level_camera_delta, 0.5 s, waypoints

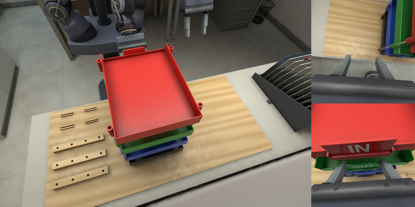R -68 488 480, 20 71 -67, -96 0 -28, 79. L 170 397 583, 13 91 -40, -95 0 -30, 60. Base. Camera 749, 2 85 52, 100 -3 0

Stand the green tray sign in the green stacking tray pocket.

R499510500500500500496 L500500500500500500500 B500500500
